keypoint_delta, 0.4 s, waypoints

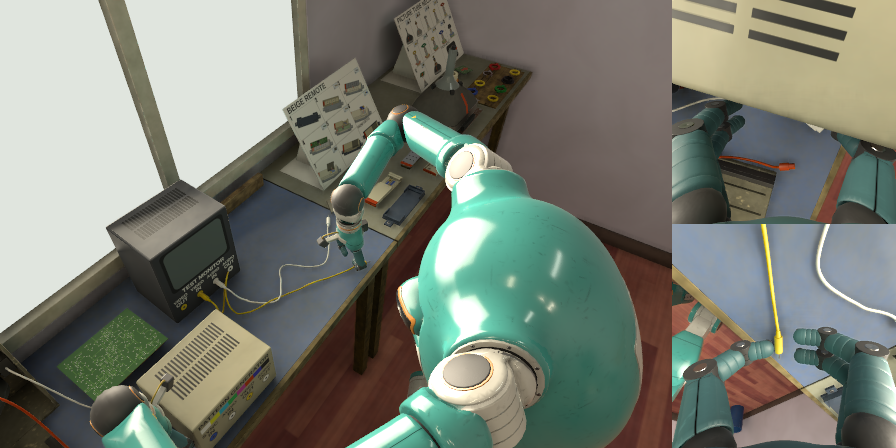R 39 930 802, 7 99 13, -42 -9 90, 19, tips 0 -19 129, 12 17 130, -12 18 130. L -330 909 353, -3 97 25, 91 13 -40, 90, tips 0 54 145, 12 -53 147, -12 -53 147. Base. Camera 967, 0 71 71, 100 0 0

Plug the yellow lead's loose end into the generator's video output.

R510512506504501493504501503t500500500i500500500m500500501 L500500500505501499496500502t500501500i500500499m500500500 B500500500
